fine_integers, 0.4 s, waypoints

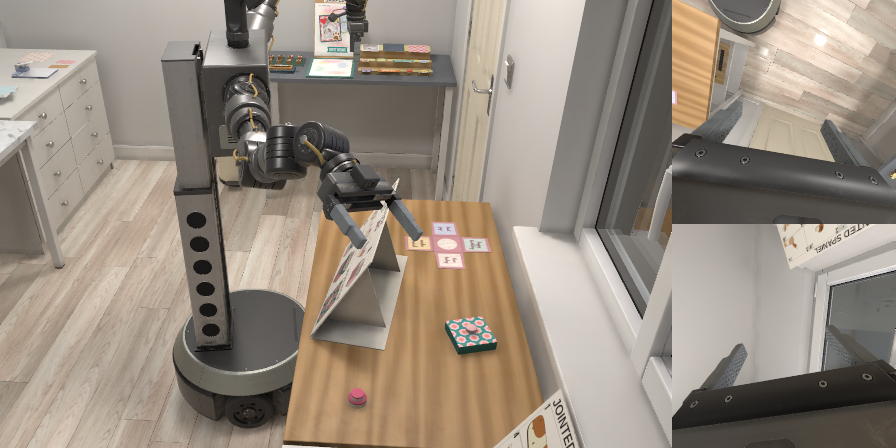R 308 -1050 1325, 41 -85 -34, 82 51 -27, 110. L 440 401 1159, 0 0 -100, 0 100 0, 110. Camera 149 -1856 1855, 8 84 -53, 100 -10 0
30795,-105018,132486,8130,18613,-9271,11000,44005,40089,115862,1,31415,4,11000

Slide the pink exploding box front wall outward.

22901,-105880,124277,11473,21241,-12316,11000,44007,40079,115859,-31,31414,2,11000
